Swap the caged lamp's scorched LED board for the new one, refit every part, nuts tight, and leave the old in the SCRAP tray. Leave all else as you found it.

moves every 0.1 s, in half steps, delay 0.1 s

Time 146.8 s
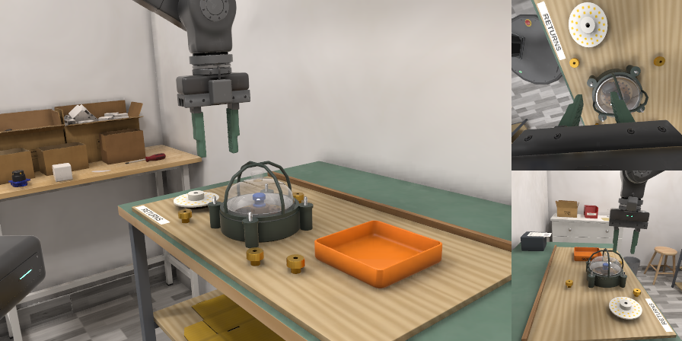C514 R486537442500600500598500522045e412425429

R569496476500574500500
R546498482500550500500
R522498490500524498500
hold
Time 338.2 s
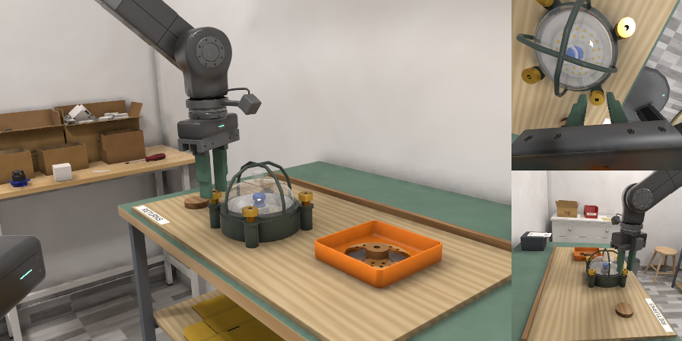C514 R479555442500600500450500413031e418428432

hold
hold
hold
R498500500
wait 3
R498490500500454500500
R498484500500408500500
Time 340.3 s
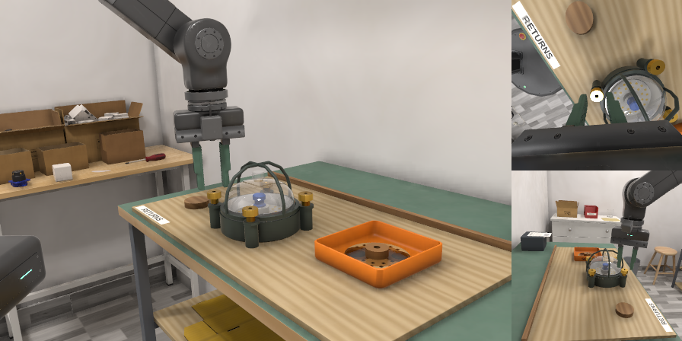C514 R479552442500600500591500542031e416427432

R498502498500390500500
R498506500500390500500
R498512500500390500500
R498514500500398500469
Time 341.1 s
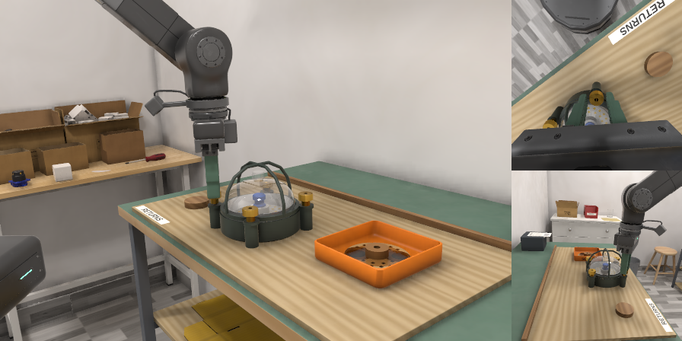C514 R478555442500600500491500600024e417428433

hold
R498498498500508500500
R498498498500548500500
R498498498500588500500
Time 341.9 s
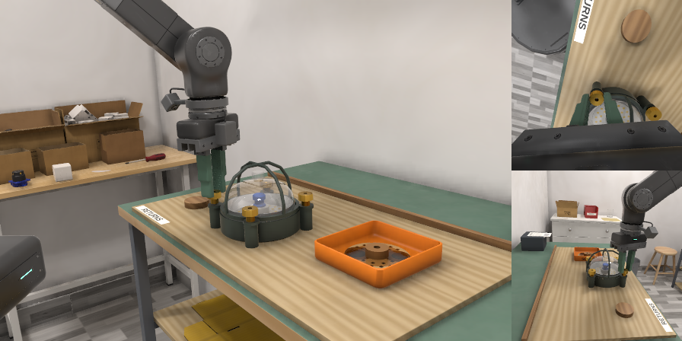C514 R479555442500600500570500572023e418428433

R498498498500610500500
R498498498500610500500
R498498498500610500500
R498498498500612500500
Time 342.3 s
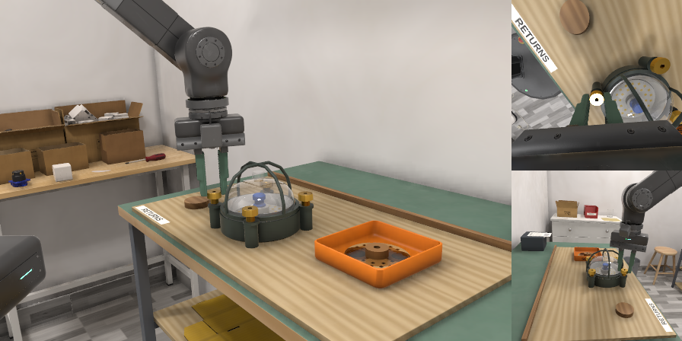C514 R479555442500600500600500497023e418428433

R498498498500612500500
R498498498500610500500
R498498498500610500500
R498498498500610500500
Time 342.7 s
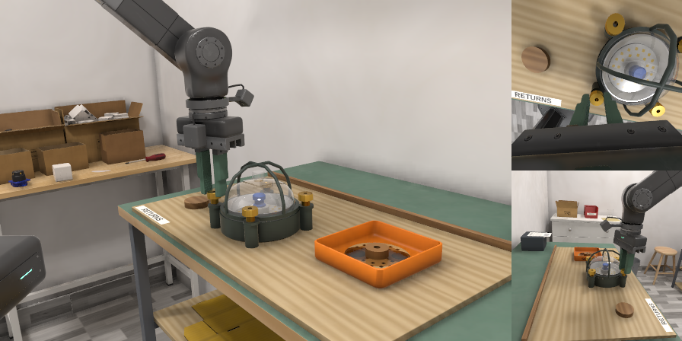C514 R479555442500600500565500424023e418428432

R498498498500610500500
R498498498500610500500
R498498498500610500500
R498498498500604500510
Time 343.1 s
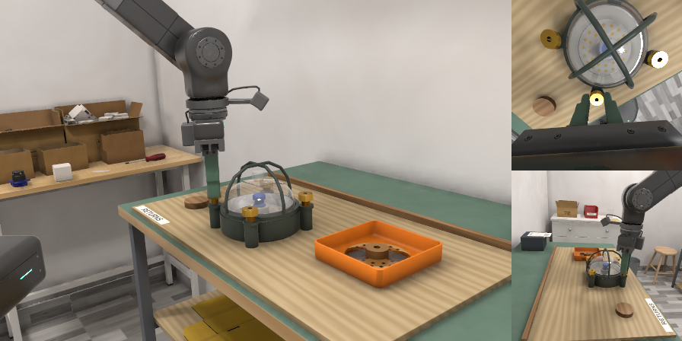C514 R479555442500600500487500401023e418428432

R498498498500564500508
R498498498500522500500
hold
hold
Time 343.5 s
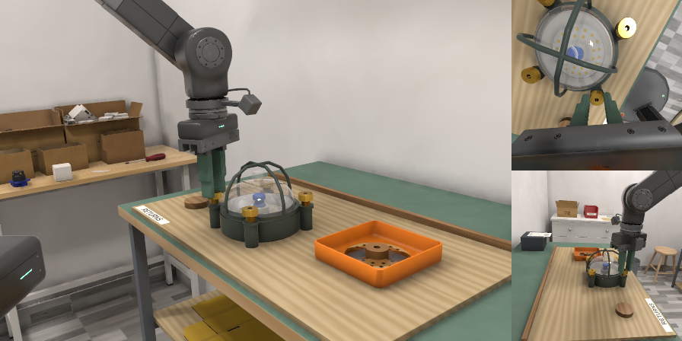C514 R479555442500600500450500413031e418428432

hold
hold
hold
R498492500500454500500
R498484500500408500500
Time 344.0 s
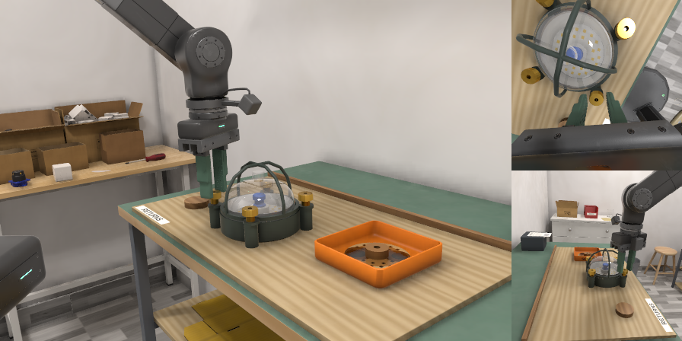C514 R479555442500600500462500407031e417427432

R498484500500392500500
R498488500500390500500
R498494500500390500500
R498498500500390500500
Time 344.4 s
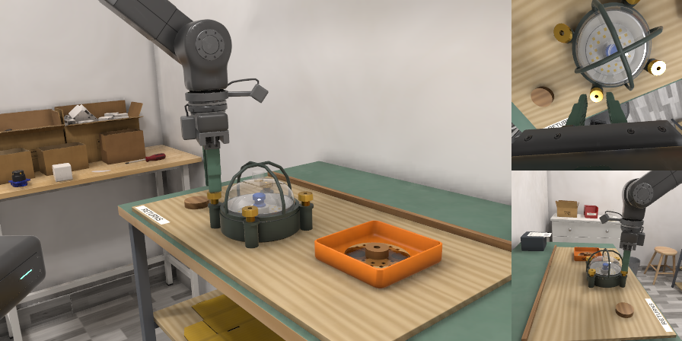C514 R479552442500600500543500410031e416427432

R498498500500390500500
R498498498500390500500
R498498498500390500500
R498500500500390500500
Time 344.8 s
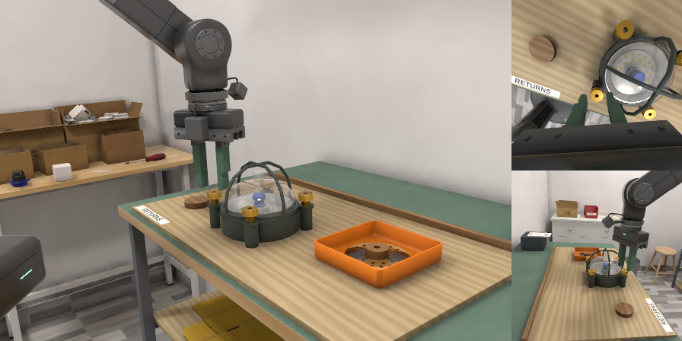C514 R478552442500600500596500471031e416427432

R498500500500390500500
R498498500500390500500
R498498500500390500500
R500500500500390498500
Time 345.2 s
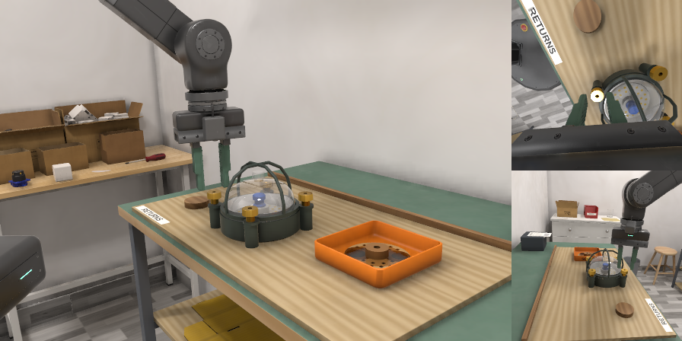C514 R478552442500600500586501551031e416427432

R500504498500390498500
R498506498500390500500
R498510498500390500500
R498514500500396500469
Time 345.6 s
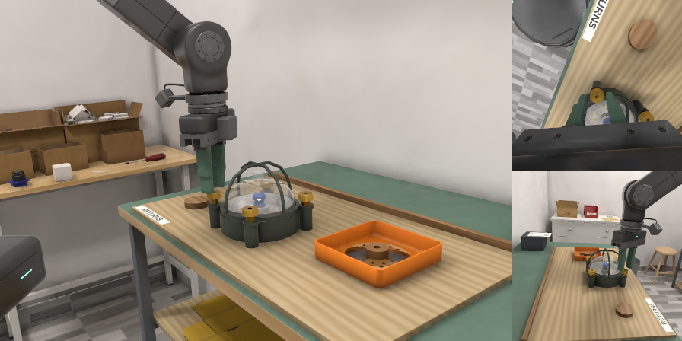C514 R479554442500600500530500595031e416427432

R498510500500436500500
R498502500500478500500
hold
R498500500500508500500
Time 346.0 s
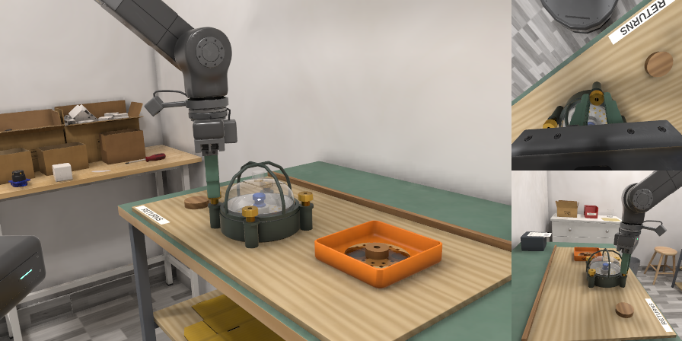C514 R479555442500600500491500600023e418428433

R498500500500546500500
R498500500500588500500
R498500500500606500500
R498500500500610500500
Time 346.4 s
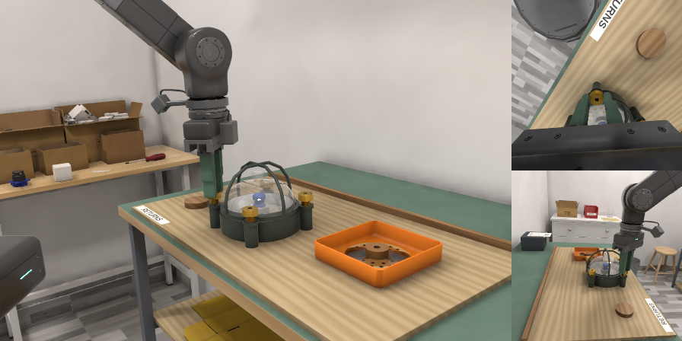C514 R479555442500600500544500590023e418428433

R498500500500610500500
R498500500500610500500
R498500500500610500500
R498500498500610500500
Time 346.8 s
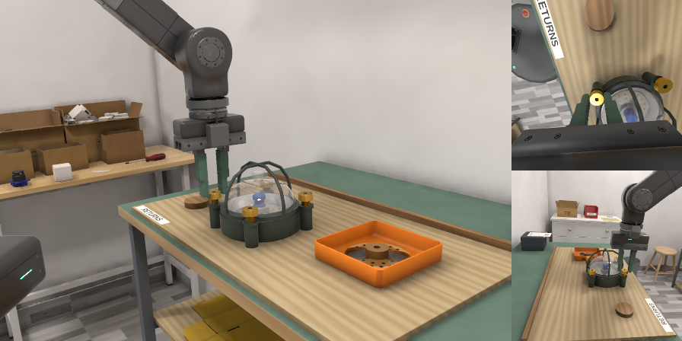C514 R479555442500600500596500528023e418428433

R498500498500612500500
R498500500500612500500
R498500500500610498500
R498500500500610500500
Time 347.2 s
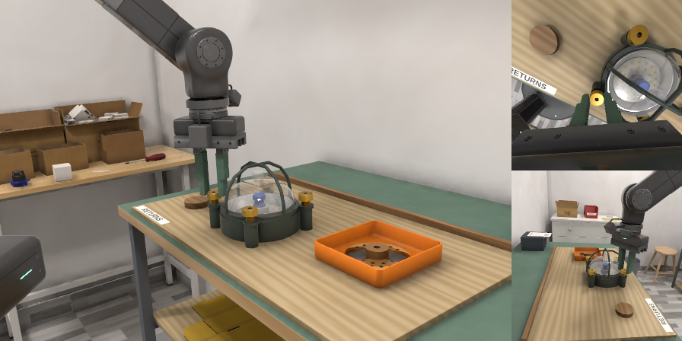C514 R479556442500600500590500456023e418428433

R498500498500610500500
R498500500500610500500
R498500500500610500500
R498500500500610500500
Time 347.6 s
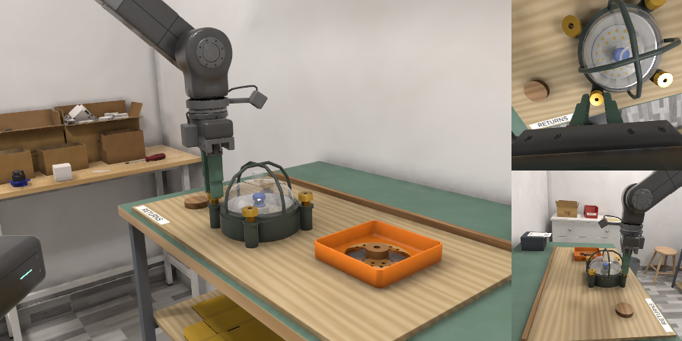C514 R479556442500600500518500402023e418428433

R498500500500612500500
R498500500500604500510
R498500500500564500508
R498500500500522500500
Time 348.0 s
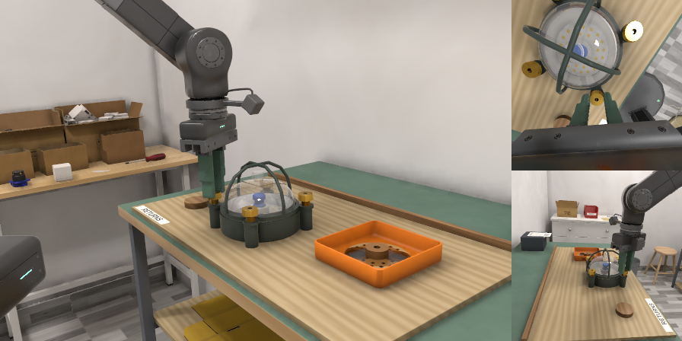C514 R479556442500600500453500411023e418428433

hold
hold
R498498498
hold
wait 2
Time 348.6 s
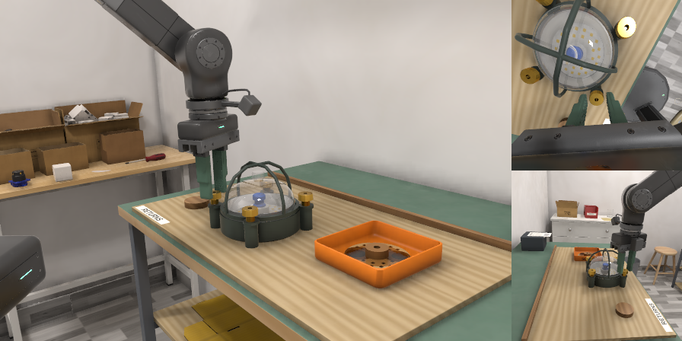C514 R478556442500600500450500413031e418428433

R498490500500454500500
R498484500500408500500
R498484500500392498500
R498488500500390500500
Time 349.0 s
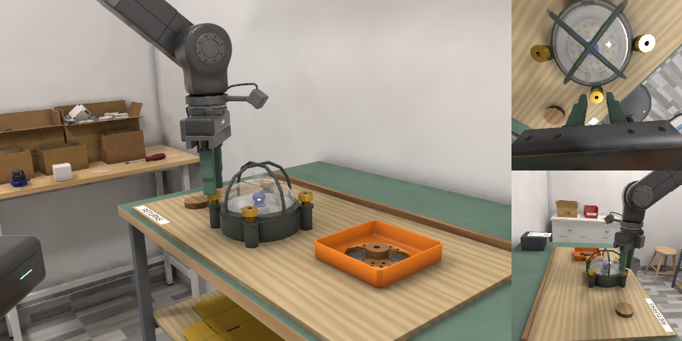C514 R478554442500600500492500400031e417427432

R498494498500390500500
R500498498500390500500
R498498500500390500500
R498498500500390500500
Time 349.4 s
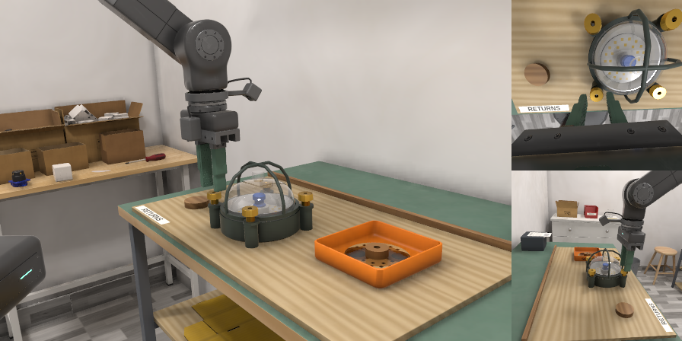C514 R478553442500600500575500434031e416427432

R498498500500390500500
R498500500500390500500
R498500500500390500500
R498498498500390500500
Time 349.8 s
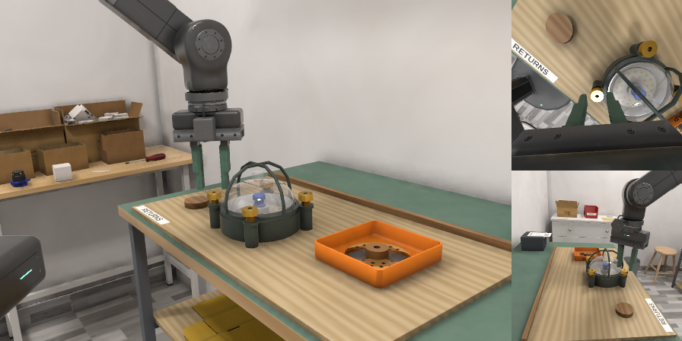C514 R478553442500600500600500501031e416427432

R500498498500388498500
R500500500500390498500
R498502500500390500500
R498506500500390500500
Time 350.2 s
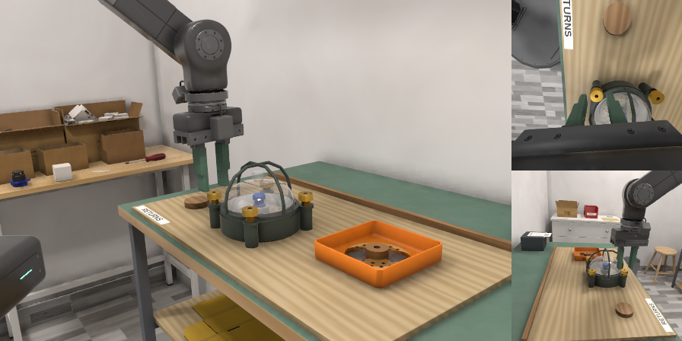C514 R479553442500600500558500582031e416427432

R498512498500390500500
R498516498500398500468
R498510500500436500500
R498502500
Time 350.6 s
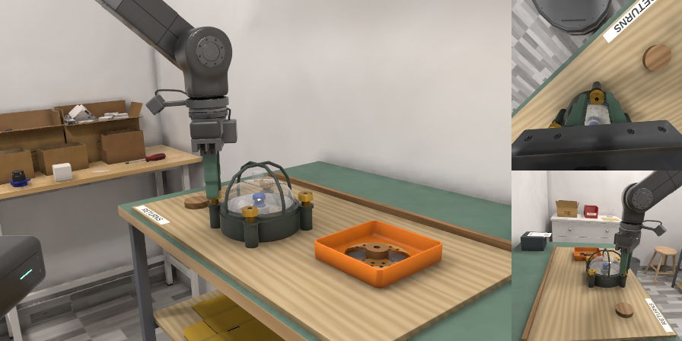C514 R479556442500600500493500600031e418428433

R498498500500496500500
hold
hold
R498498498500508500500
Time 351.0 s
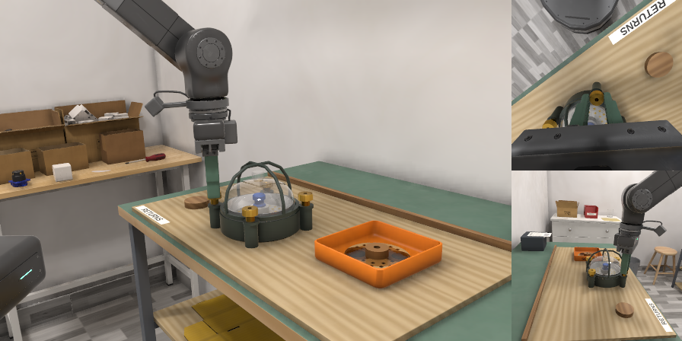C514 R478556442500600500491500600023e418428433

R498498498500546500500
R498498500500588498500
R498498500500608498500
R498498500500610500500
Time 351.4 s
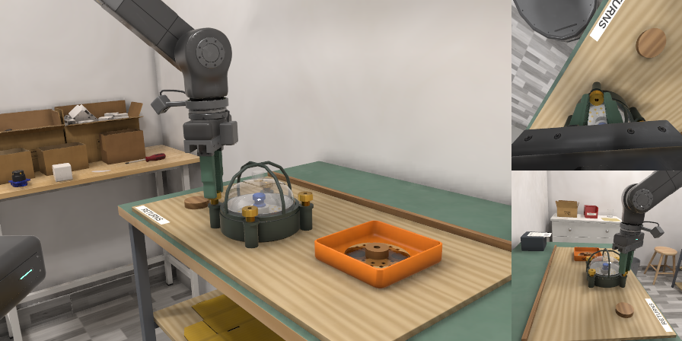C514 R478556442500600500545500589023e418428433

R498498498502610500500
R498498498502610500500
R498498498500610500500
R498498498500610500500
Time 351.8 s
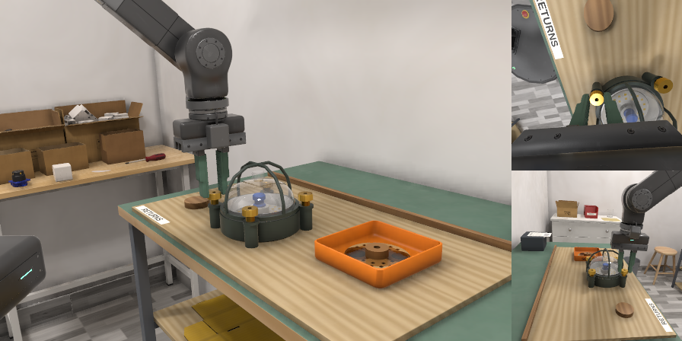C514 R479556442500600500596500528023e418428433

R498498498500612500500
R498498498500612500500
R498498498500610500500
R498498498500610500500
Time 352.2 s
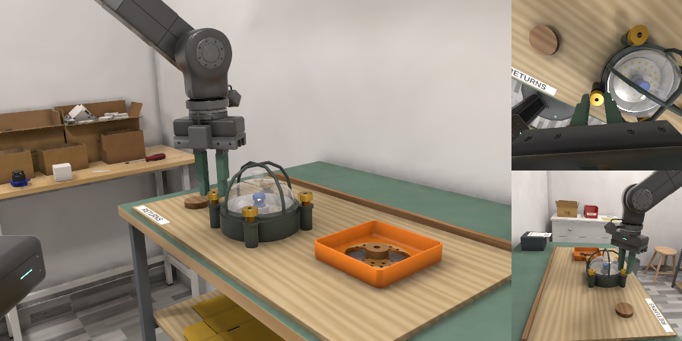C514 R479556442500600500585500447023e418428433

R498498498500610500500
R498498498500610500500
R498498498500610500500
R498498500500610500500
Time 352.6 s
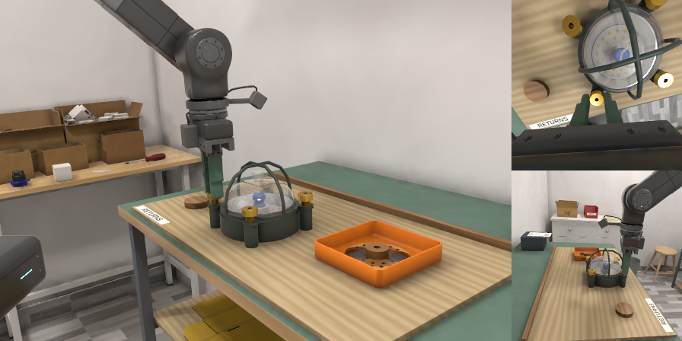C514 R479556442500600500518500402023e418428433

R498498500500610500500
R498498500500604500510
R498498498500564500508
R498498498500522500500
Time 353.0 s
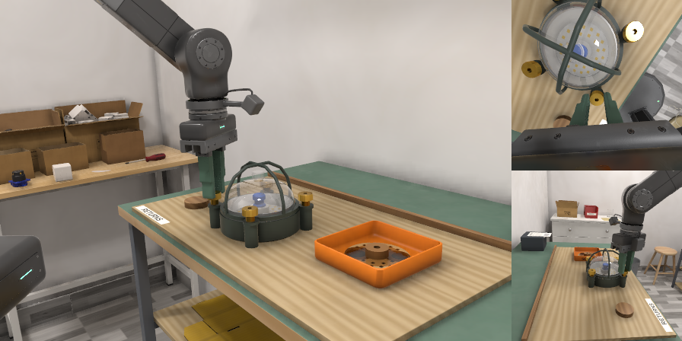C514 R479556442500600500452500413023e418428433

R498498498500504500500
hold
R498498500
hold
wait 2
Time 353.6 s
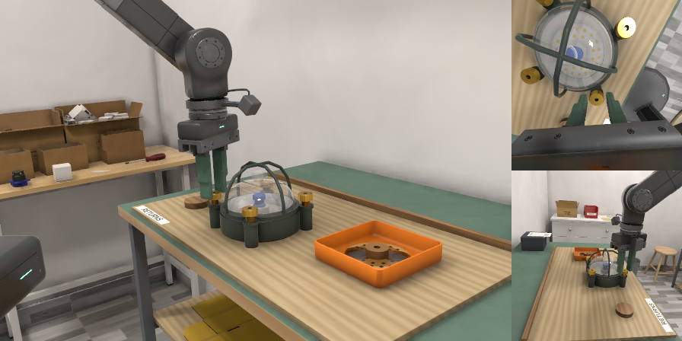C514 R479556442500600500450500413031e418428433

R498492500500454500500
R498484500500408500500
R498484498500390500500
R498488498500390500500
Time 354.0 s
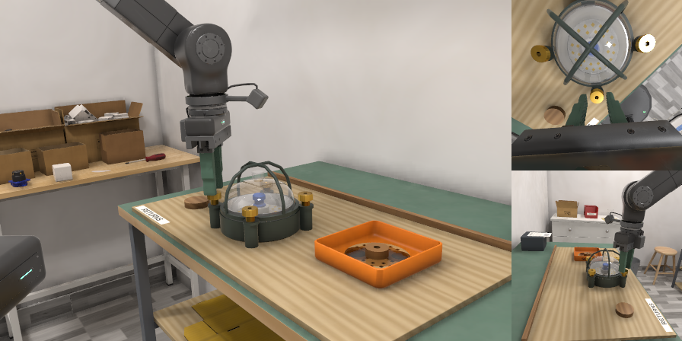C514 R478553442500600500503500400031e416427432

R498494500500390500500
R498498500500390500500
R498500500500390500500
R498498498500390500500
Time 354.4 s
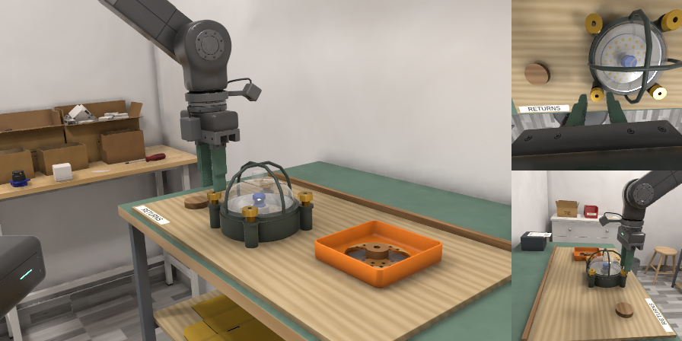C514 R478553442500600500576500435031e416427432

R498498498500390500500
R498498500500390500500
R498500500500390500500
R498500500500390500500
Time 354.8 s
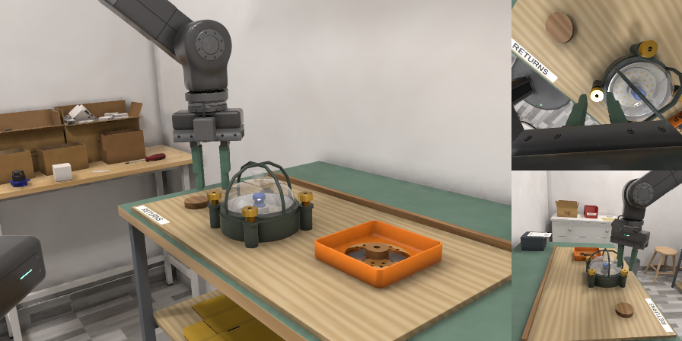C514 R478553442500600500600500502031e416427432

R498498498500390500500
R498498500500390498500
R500502500500390498500
R498508500500390500500
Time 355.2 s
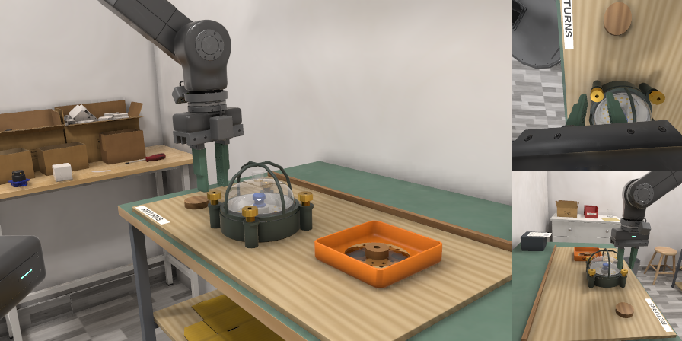C514 R478553442500600500566500575031e416427432

R498512498500390500500
R498514498500396500469
R498510500500436500500
R498502500500478500500
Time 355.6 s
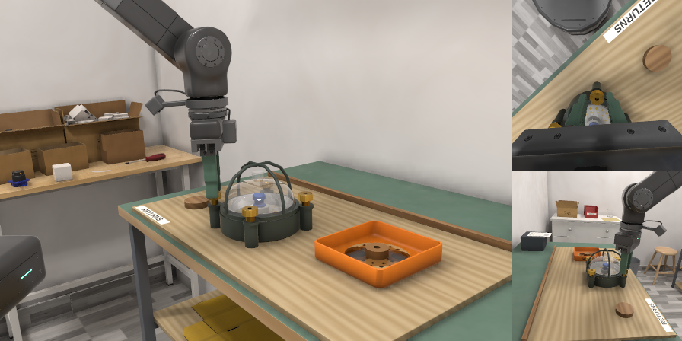C514 R478556442500600500493500600031e418428433

hold
hold
hold
R498498500500508500500
R498498500500546500500
